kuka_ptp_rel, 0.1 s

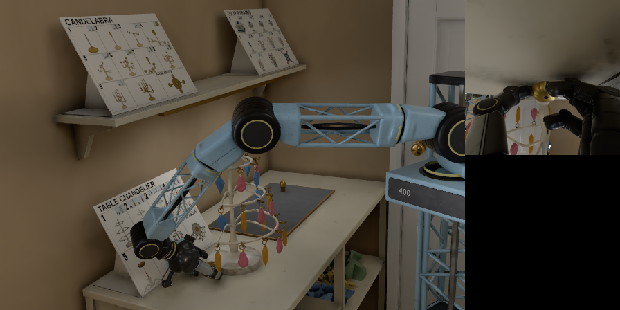R joints 33 80 -14 63 -22 77 60, 469 -555 19, -78 -9 -62, 6 -100 6, 54, tips 0 -33 171, 30 14 132, 0 44 178, -30 14 132. Torso joints 651. Base. Camera 1264 747 788, -55 -79 -26, -81 58 -5

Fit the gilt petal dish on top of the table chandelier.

PTP_REL {A1 -0.01, A2 -0.11, A3 -0.01, A4 0.02, A5 0.00, A6 0.08, A7 -0.05}
GRIP(50.8)
